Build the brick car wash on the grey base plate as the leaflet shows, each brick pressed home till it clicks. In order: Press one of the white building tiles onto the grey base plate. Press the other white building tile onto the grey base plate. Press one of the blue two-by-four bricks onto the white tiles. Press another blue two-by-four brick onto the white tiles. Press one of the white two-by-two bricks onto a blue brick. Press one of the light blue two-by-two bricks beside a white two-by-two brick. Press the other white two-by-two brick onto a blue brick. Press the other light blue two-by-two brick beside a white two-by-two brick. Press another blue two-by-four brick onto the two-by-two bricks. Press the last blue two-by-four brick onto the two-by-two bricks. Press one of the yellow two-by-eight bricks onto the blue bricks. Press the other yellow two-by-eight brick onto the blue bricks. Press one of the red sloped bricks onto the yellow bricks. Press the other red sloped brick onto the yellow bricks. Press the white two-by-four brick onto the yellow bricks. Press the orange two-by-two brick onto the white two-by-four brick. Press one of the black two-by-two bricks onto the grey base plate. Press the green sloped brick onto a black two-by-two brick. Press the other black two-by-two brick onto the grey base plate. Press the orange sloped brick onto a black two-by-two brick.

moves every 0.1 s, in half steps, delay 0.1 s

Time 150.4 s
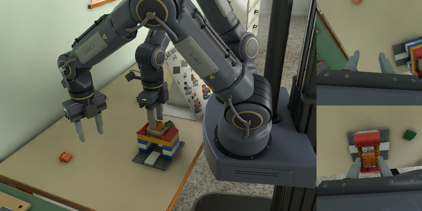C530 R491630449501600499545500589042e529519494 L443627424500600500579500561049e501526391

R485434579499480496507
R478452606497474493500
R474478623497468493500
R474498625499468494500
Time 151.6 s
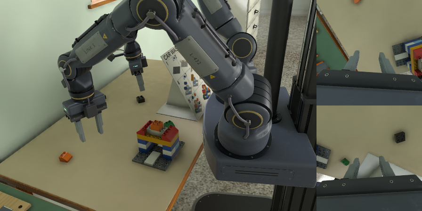C530 R475635520515599502483501599049e526527531 L443627424500600500579500561049e501526391

R477564608503472494500
R479566596503474496500
R483564576503480496500
R491552547502488498500
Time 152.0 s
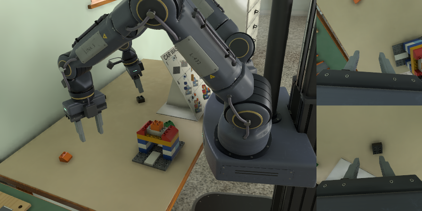C530 R470649541519598506466501594049e517538539 L443627424500600500579500561049e501526391

R496538522502494500500
R498526508
R500514500
hold
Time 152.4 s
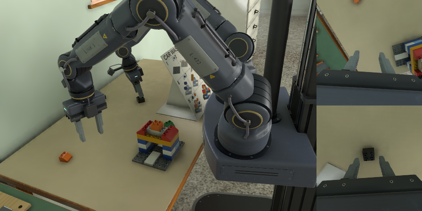C530 R470655544519598507463500593049e514542540 L443627424500600500579500561049e501526391

hold
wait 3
R500498498
hold
hold
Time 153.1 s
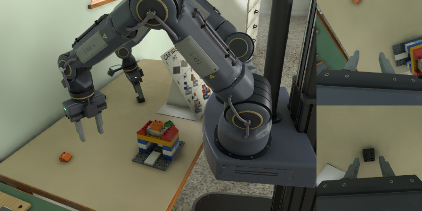C530 R470655543519598507463500593049e514542540 L443627424500600500579500561049e501526391

hold
R504498499507500485500
R504500499512500470500
R502512498509500475500
R502524500
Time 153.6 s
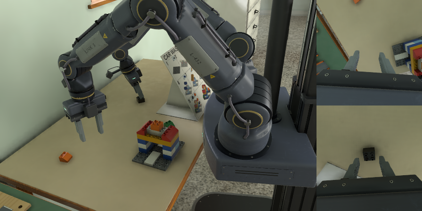C530 R470655543531594512463500593049e508547536 L443627424500600500579500562049e501526391

R504524501
R502518500
R502514500
R500508500500500500460
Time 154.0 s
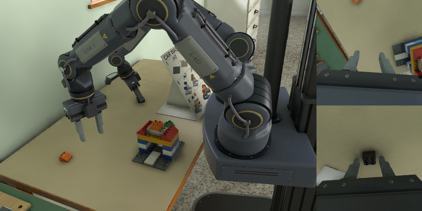C530 R470660544533594513463500593049e506550536 L443627424500600500579500561049e501526391

R500502500500500500460
R502498498500500500460
R502498498
R502498500500500500460
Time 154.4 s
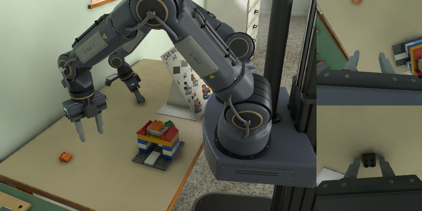C530 R470661543533594513463501593036e506550536 L443627424500600500579500562049e501526391

R500498500500500500469
R502494500 L501498496
R502476498 L500488488
R502450498e520474504 L497478473
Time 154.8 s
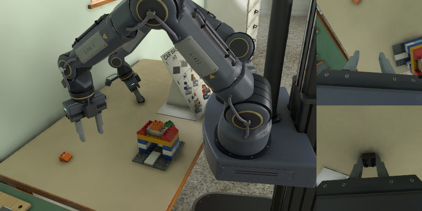C530 R470660544533593513463501593031e506549536 L443626424500600500579500561049e502526391

R502418498e532458502 L491478449
R507396495e544444496 L489488431
R523386474500494500500e554432486 L489504439
R542390449500490500500e563426480 L494516458
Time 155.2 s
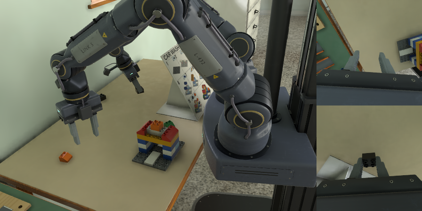C530 R471643543533594513463500593031e515537535 L441623413500600500579500562049e504525386

R561410426500486500500e566430474 L498518479
R570434412500482498500e562442473 L501512494
R573452398500480498500 L502506500
R570464391500480498500
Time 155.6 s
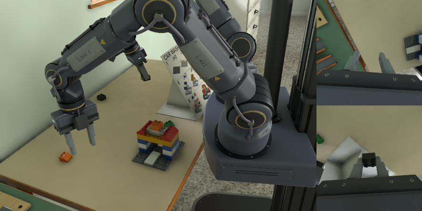C530 R483625527530594517452500588031e529524530 L441627409500600500579500561049e503526385

R564474382500478500500
R558482377500476500500
R548490377498478498500
R541494369498478498500
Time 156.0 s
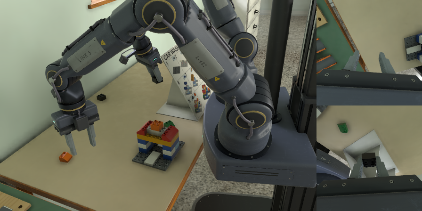C530 R496620502527594522439499579031e533519522 L441627409500600500579500561049e503526385

R531500370498478500500
R524502366498476500500
R513506368498478500500
R505510367500478500500
